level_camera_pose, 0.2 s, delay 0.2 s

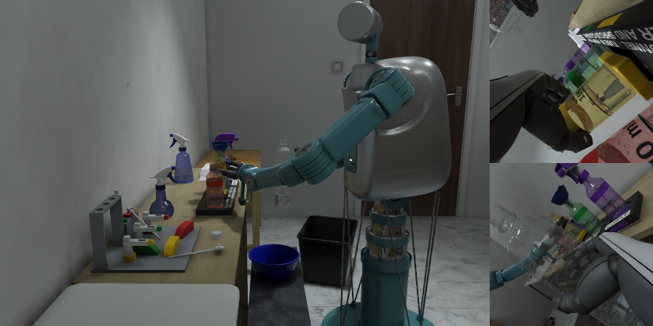R 156 402 1688, 21 -7 -97, -98 3 -21, 39, tips 14 16 123, 21 75 125, 4 66 128. L -101 337 1499, -92 -9 39, -39 0 -92, 51, tips 15 -11 124, 21 -77 125, 4 -78 125. Base. Camera 1225, 0 21 98, 100 2 0
R539601672521493403402503479039t500500500i500500500m500500500 L475584625408491539461500408051t500500500i500500500m500500500 B500500500

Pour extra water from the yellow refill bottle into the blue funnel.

R539600672521493403402503479025t502524496i500491499m501481493 L475585625408491539461499408036t500485498i500509499m500506499
